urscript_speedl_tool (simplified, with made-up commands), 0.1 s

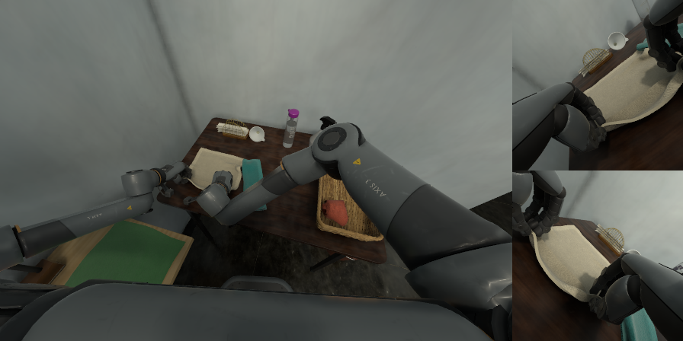R -138 608 374, 1 98 20, 2 -21 98, 3, tips 18 41 121, 25 59 124, 6 60 123, -13 57 121. L -299 605 416, 8 98 19, -32 21 -93, 2, tips 18 -40 121, 25 -58 123, 6 -59 124, -13 -56 121. Base. Head 3 53. Camera 1356, 0 80 61, 100 0 0

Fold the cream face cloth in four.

right: speedl(in_tool([0.000, 0.012, -0.021, 0.00, 0.00, 0.00]), a=5)
right: rq_move(254)
right: set_thumb([0.000, 0.000, 0.000])
right: set_index([0.000, 0.000, 0.000])
right: set_middle([0.000, 0.000, 0.000])
right: set_ring([0.003, -0.010, 0.000])
left: speedl(in_tool([-0.002, -0.017, -0.024, 0.00, 0.00, 0.00]), a=5)
left: rq_move(255)
left: set_thumb([0.000, 0.000, 0.000])
left: set_index([0.000, 0.000, 0.000])
left: set_middle([0.000, 0.000, 0.000])
left: set_ring([0.000, 0.000, 0.000])
set_base([0.000, 0.000, 0.00])
set_head([0.00, 0.00])
